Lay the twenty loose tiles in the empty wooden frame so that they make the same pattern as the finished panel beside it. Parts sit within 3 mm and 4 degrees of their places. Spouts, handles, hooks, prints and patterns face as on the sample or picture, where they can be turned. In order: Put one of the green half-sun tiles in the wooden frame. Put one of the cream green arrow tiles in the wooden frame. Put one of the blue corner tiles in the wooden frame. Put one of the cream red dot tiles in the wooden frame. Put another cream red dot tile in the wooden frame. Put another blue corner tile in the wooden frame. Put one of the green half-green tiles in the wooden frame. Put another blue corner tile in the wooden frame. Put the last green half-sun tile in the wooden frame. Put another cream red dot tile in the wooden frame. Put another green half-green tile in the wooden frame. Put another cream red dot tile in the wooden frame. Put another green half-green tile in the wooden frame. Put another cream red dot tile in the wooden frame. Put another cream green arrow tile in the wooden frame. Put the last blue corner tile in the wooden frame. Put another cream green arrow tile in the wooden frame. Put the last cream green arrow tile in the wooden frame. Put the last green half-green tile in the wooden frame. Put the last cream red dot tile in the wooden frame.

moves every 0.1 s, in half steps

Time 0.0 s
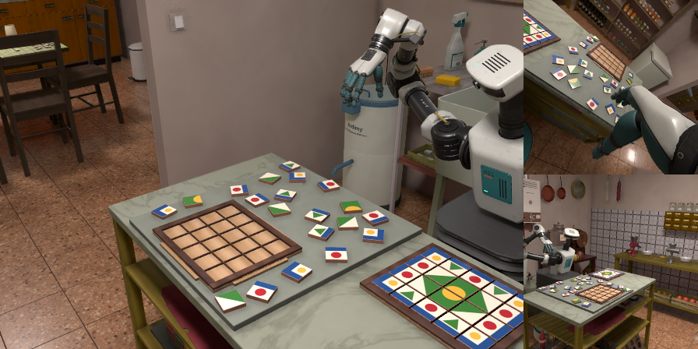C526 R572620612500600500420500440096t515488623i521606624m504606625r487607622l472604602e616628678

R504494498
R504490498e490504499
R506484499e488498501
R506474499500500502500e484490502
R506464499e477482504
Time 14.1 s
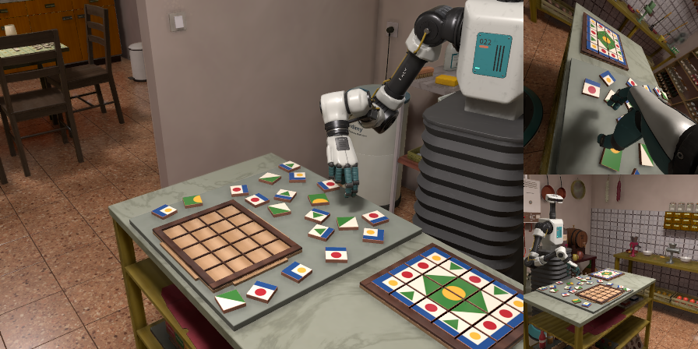C526 R552665562499600500511500401060t515510624i524584625m506585625r490541566l479539560e588644648

R447514528500498500500
R455518523
R464518516
R475518511
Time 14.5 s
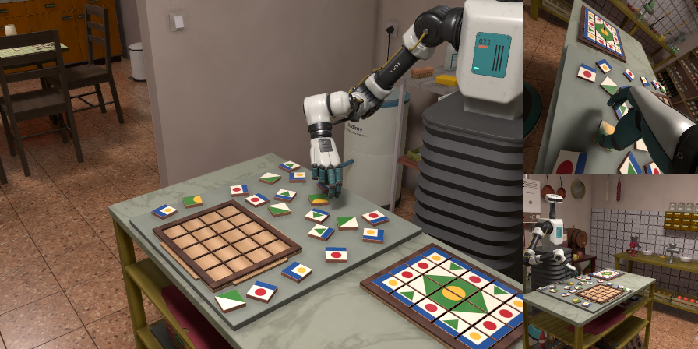C526 R540669568500600500513500401060t515510624i524584625m506585625r490541566l479539560e580636656

R483516508
R489512507
R494506503
R498502500
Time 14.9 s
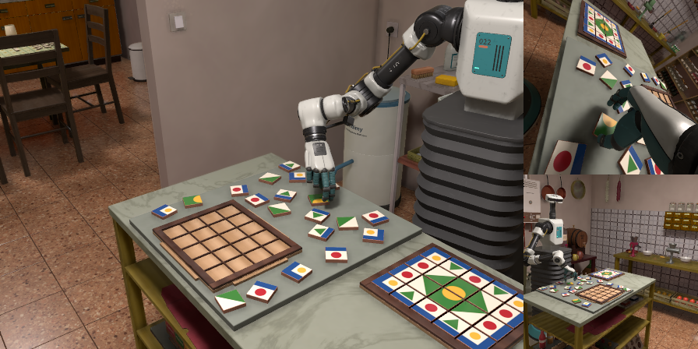C526 R537672570500600500513500401060t515510624i524584625m506585625r490541566l479539560e579634657

R500498498500498500500
hold
hold
hold
R498498500
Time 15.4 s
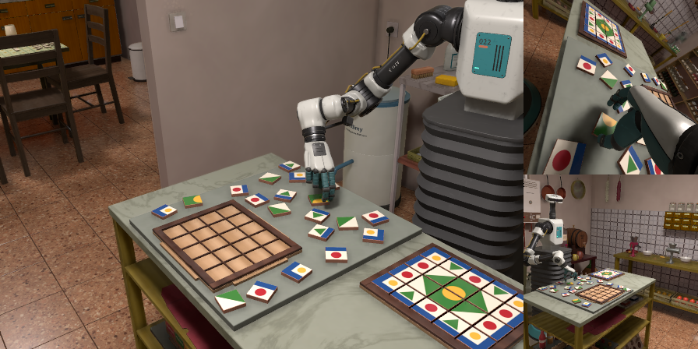C526 R537672570500600500513500401060t515510624i524584625m506585625r490541566l479539560e579634657

R496500502
R492500503
R492502503
R490500503
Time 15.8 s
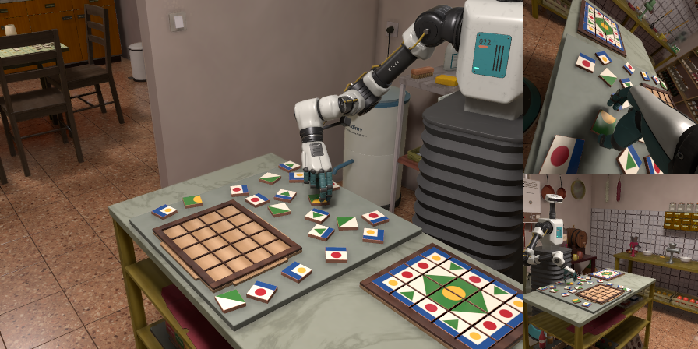C526 R535673571500600500513500401060t515510624i524584625m506585625r490541566l479539560e578634657

R492500503500502500500
R492502503
R498506502
R500508500
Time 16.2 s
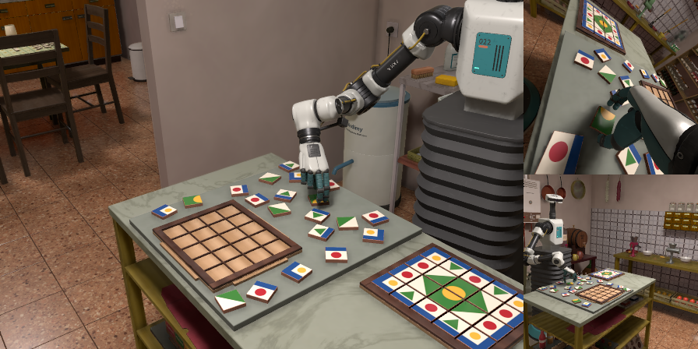C526 R534674571500600500512500401060t515510624i524584625m506585625r490541566l479539560e577633658

R502508498
R502508498
R502506498
R502506498
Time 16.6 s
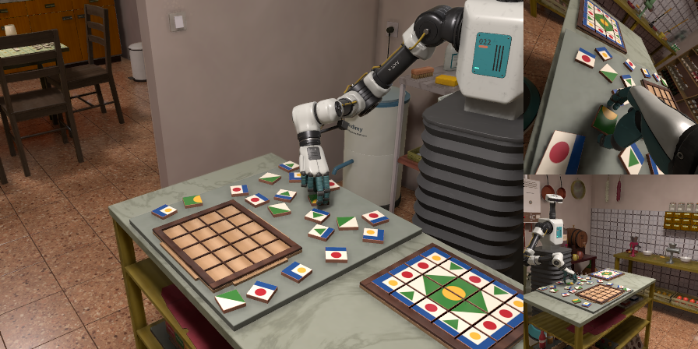C526 R534676571500600500512500401060t515510624i524584625m506585625r490541566l479539560e578634657

hold
R500502498
hold
R502500500
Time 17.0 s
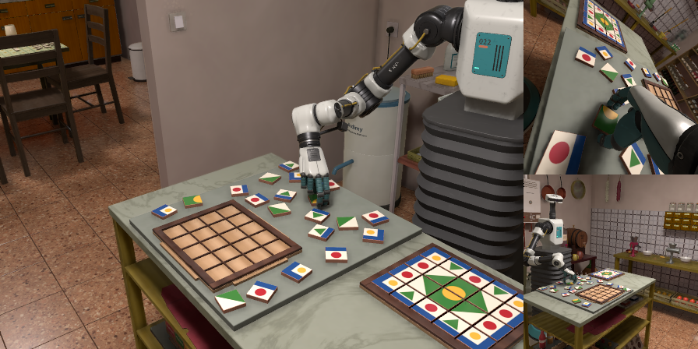C526 R534677571500600500512500401060t515510624i524584625m506585625r490541566l479539560e579635656

R502500500
hold
R502500498
R502500498
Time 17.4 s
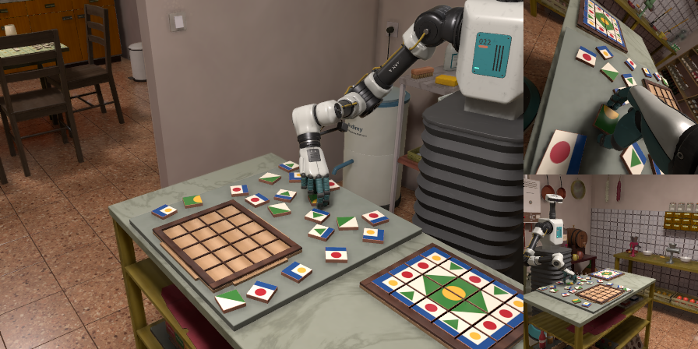C526 R534677571500600500512500401060t515510624i524584625m506585625r490541566l479539560e579635656

R502502498
R500502498
hold
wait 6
Rt500504500i500496500m500496500
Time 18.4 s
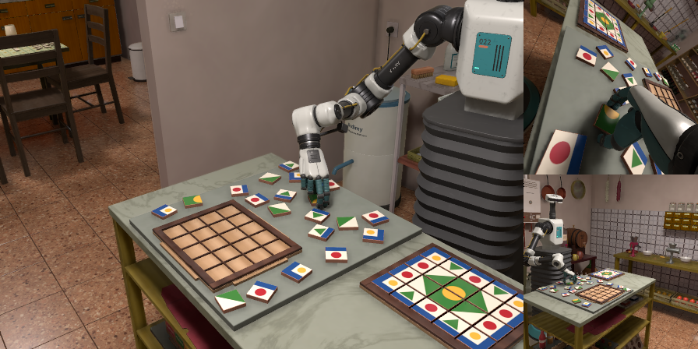C526 R534678571500600500513500401059t515510624i524584625m506584625r490541566l479539560e579635656

Rt500505500i500495500m500495500
Rt500505500i500495500
Rt500505500i500495500m500495500
Ri500495500m500495500
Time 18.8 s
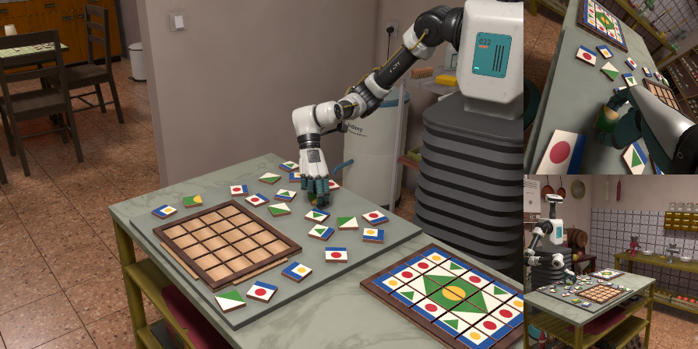C526 R534678571500600500513500401049t515514624i524578625m506579625r490541566l479539560e579635656

Rt500504500m500495500
Rt500502500i500499500m500499500
Rt500507499i499498499m500498499r500500498l500500499
Rt501512499i499496500m500496499r500500497l500500497
Ri499495500r500500497
R502496498t501513498i500494499m500495499r500500497l501500497
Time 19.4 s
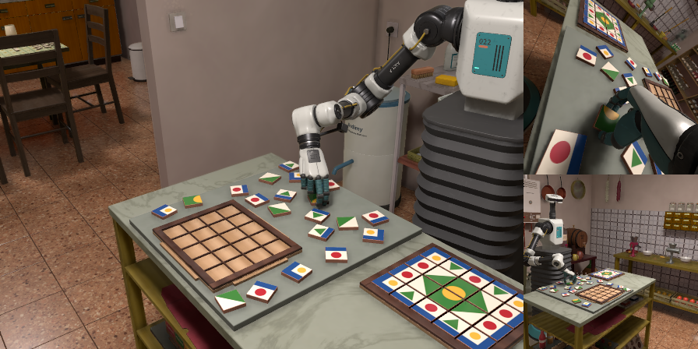C526 R534678571500600500512500401046t515515624i523577626m506577625r490540563l479540557e579635656

R502486498i500493499m500494499r500500497
R502470498r500500497l500500498
R495458493500506500500r500500497l500500498
R485456486500516500500
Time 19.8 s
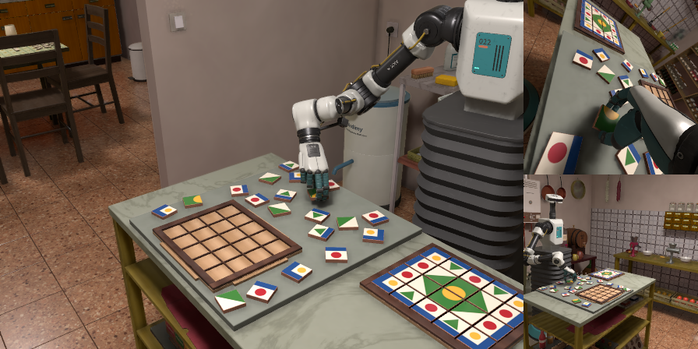C526 R534674571500600500511500401046t515516624i524576625m506577625r490540560l479540554e577633657

R473462475500524500500r500501497l500501498
R460468465500530500500
R445474452500534500500
R432478442500536500500r499501499l500501498
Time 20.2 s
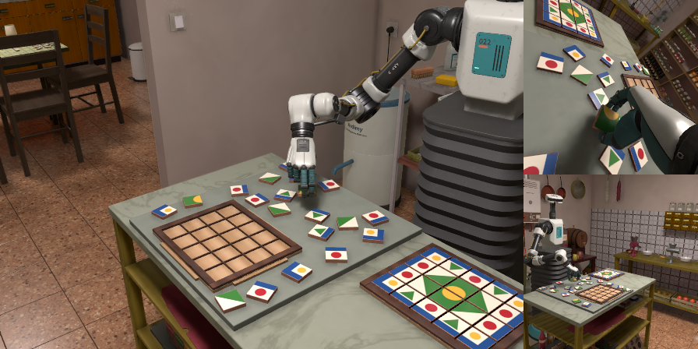C526 R525667565500600500492500400046t515515624i524576625m506577625r490541557l479541552e576637648

R424486437502534500500
R421492435502534502500
R419496433500534502500r500501499
R419498433500534502500
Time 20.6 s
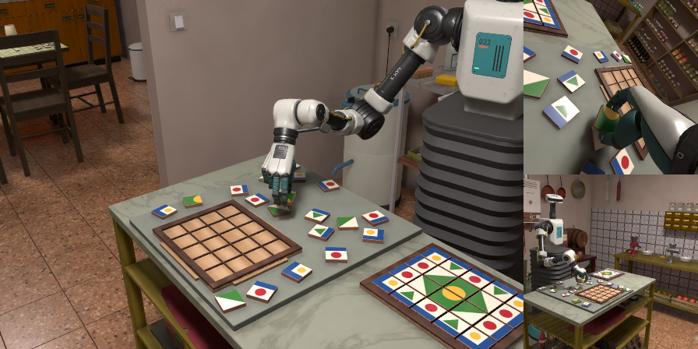C526 R509666552501600500468500405046t515515624i524576625m506577625r490542556l478541551e574641624

R419498435500534502500
R417496435502536502500
R420496437502536502500
R428496440500534502500
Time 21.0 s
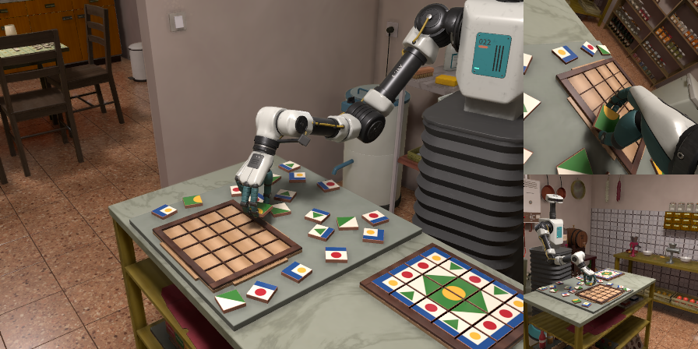C526 R491666538501600500444501417046t515516624i524576625m506577625r490542556l478541551e569634602

R437500449500534504500
R444504458500534504500
R455510467500532502500
R467514472500530502500
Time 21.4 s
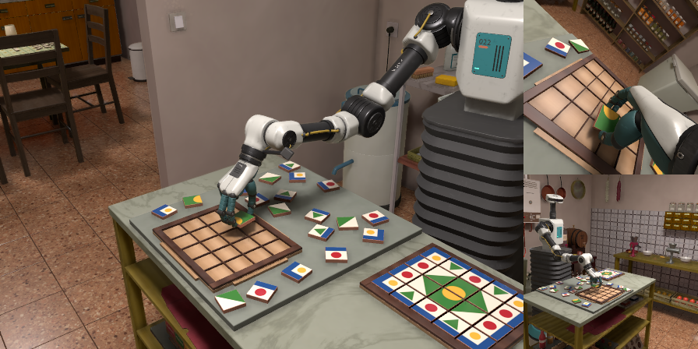C526 R481667530501600500429501430046t515516624i524576625m506577625r490542556l478541551e566624588

R476516479500524502500
R481516486500518502500
R489512493500512502500
R494506495500508502500
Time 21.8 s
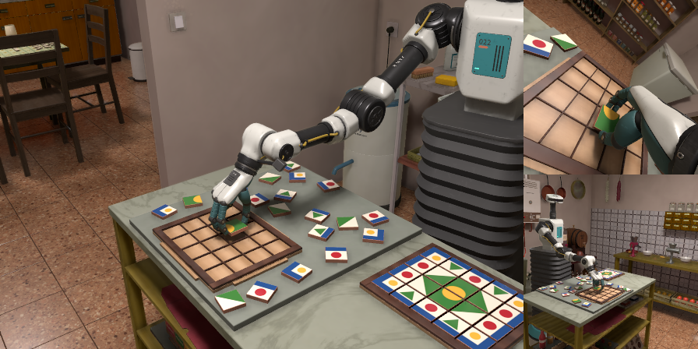C526 R476671526501600500420500440046t515516624i524576625m506577625r490542556l478541551e564618582

R500502498
hold
R502496500
hold
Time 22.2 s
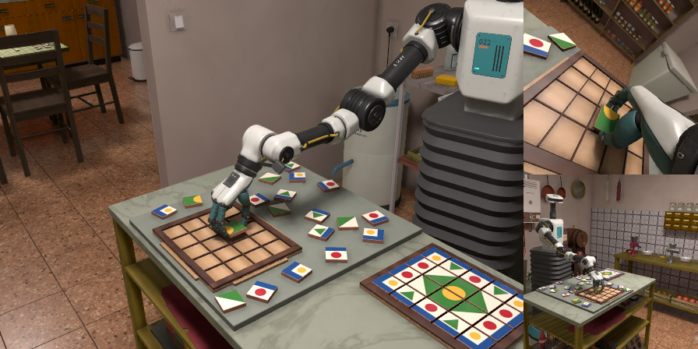C526 R476672526500600500419500442046t515516624i524576625m506577625r490542556l478541551e564617581

hold
hold
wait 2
R506494505
hold
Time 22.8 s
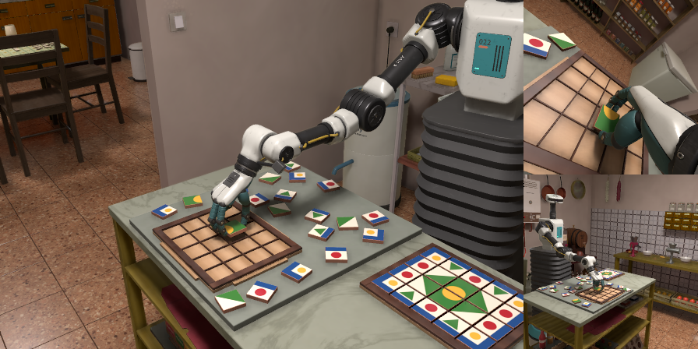C526 R476672526500600500419500442046t515516624i524576625m506577625r490542556l478541551e564617581

hold
hold
R504500498500502500500
R504504496500504502500
R504506496
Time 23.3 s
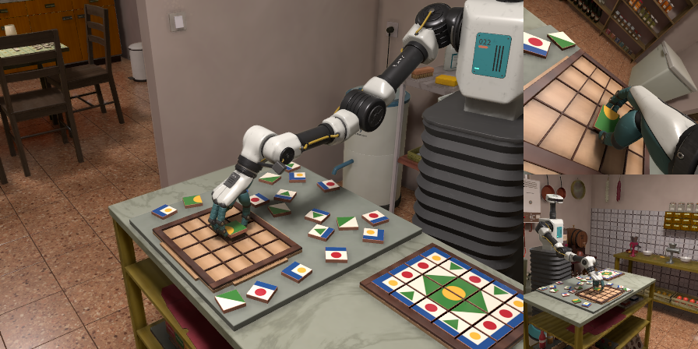C526 R476673526500600500418500443046t515516624i524576625m506577625r490542556l478541551e564618581

R504508500502502500500
R504506502
R504502500500500500500
hold
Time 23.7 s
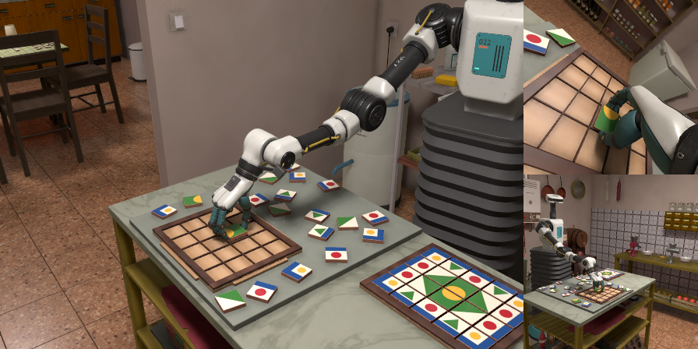C526 R476674526500600500418500443046t515516624i524576625m506577625r490542556l478541551e564617580

hold
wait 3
Rt500506500i500497500m500497500
Rt500501500i500499500m500499500
Rt500498500i500502500m500502500
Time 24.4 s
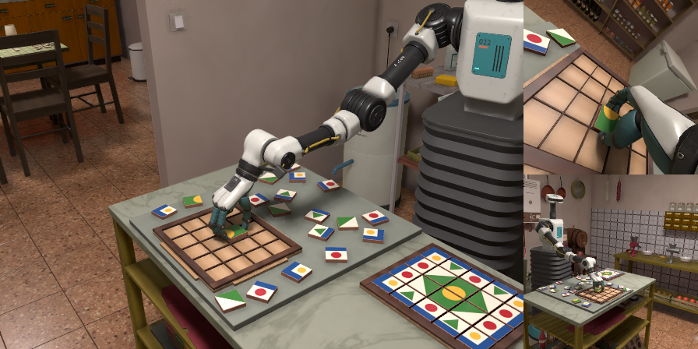C526 R476675526500600500418500443047t515515624i524577626m506577626r490542556l478541551e564617580

Rt500496500i500504500m500504500
Rt500494500i500508500m500507500r500499502l500499501
Rt500496500i500506500r500497503l501498505
Rm500503500r500499506l500499504
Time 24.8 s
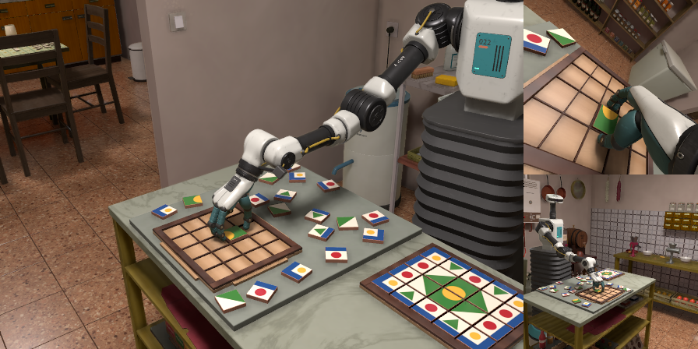C526 R476675526500600500418500443058t515510624i524583626m506583626r490542557l478541551e564617580

Rr500499504l500499503
R502488500l500499504
R504474500r500500502l501499504
R505460507500498500500r500500502
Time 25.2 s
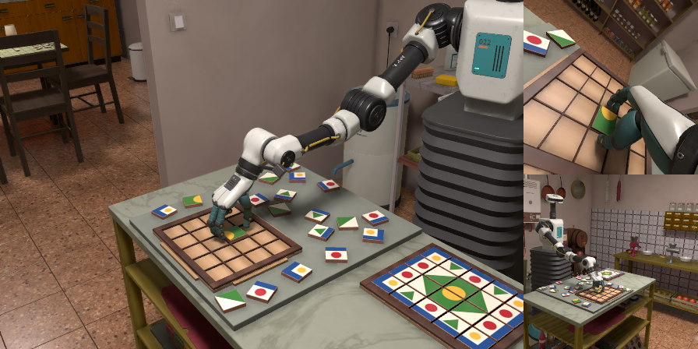C526 R476673526500600500418500443061t515509624i524585626m506584626r490540562l478539558e564617581

R512456515500492500500r500500502
R519462528500488500500r500500502l500500501
R530474541500484500500r500500502
R540486557500480500500
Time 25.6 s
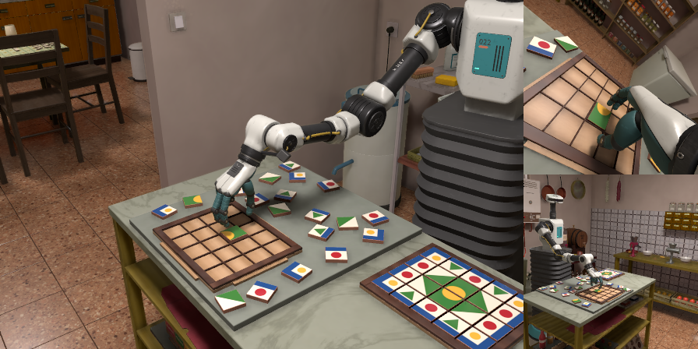C526 R479666531500600500422500437061t515509624i524585626m506584626r490540565l478539559e566624587

R549492570500480500500
R556496580500480500500
R559496589500480500500
R558498591500480498500
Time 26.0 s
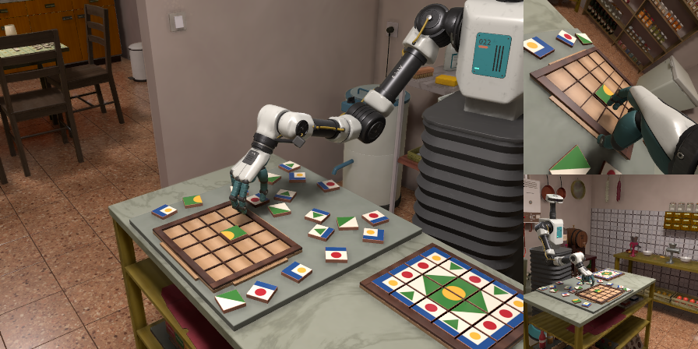C526 R489666546499600500431499427061t515509624i524585626m506584626r490540566l478539560e570636607

R558498591500480498500
R557498587500480498500
R555498582500480498500
R551502572500480498500
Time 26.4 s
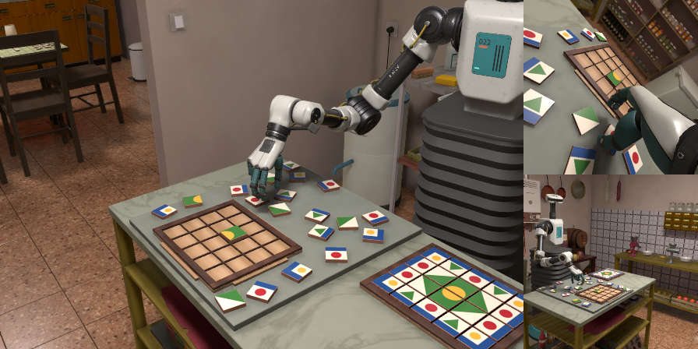C526 R500666564499600500442500418061t515509624i524585626m506584626r490540566l478539560e572639634

R543508563500480498500
R537516552500482498500
R530518541500484498500
R521518530498486500500
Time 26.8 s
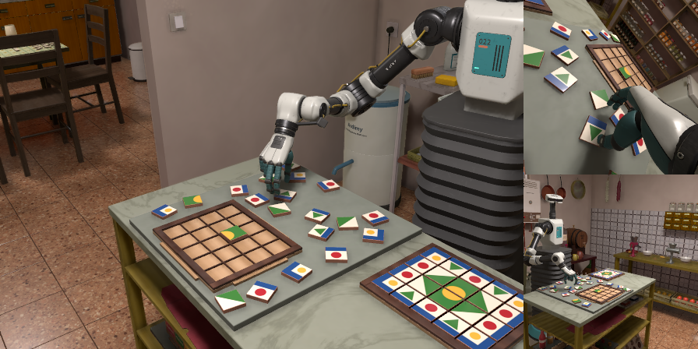C526 R508669575500600501453500412061t515509624i524585626m506584626r490540566l478539560e573632654

R516516522500490500500
R510514515500494500500
R507508509500496500500
R506504505
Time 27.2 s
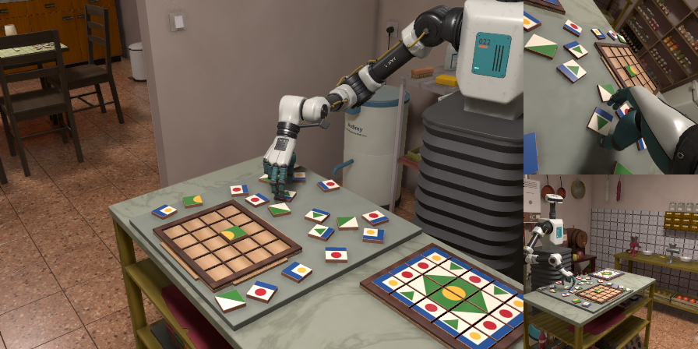C526 R510672579499600500458500409061t515509624i524585626m506584626r490540566l478539560e573628660

R504500500500498500500
hold
hold
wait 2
R500498498
